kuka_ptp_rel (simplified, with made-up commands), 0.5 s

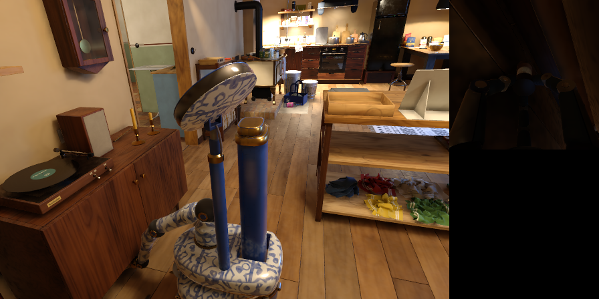R joints 1 113 1 45 0 -52 60, 750 -8 41, 96 -2 -28, 12 -87 47, 33, tips 0 -24 146, 20 12 145, -23 12 147. Torso joints 7. Base. Camera -333 922 1332, 27 -87 -42, -96 -27 -6

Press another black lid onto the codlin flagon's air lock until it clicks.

PTP_REL {A1 -0.02, A2 -0.16, A3 0.03, A4 0.86, A5 0.01, A6 -0.71, A7 -0.03}
GRIP(17.8)
